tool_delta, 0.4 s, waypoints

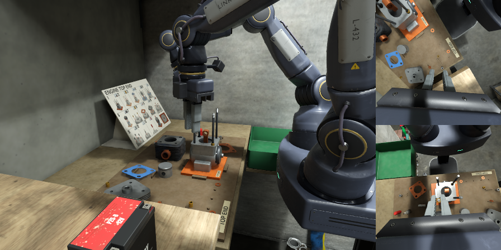R 37 179 855, 46 88 -14, -30 1 -96, 11. L 9 192 577, 0 100 0, 55 0 -84, 21. Base. Camera 1242, 0 31 95, 100 1 0

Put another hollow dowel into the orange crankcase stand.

R496500512499501500490 L500500500 B500500500
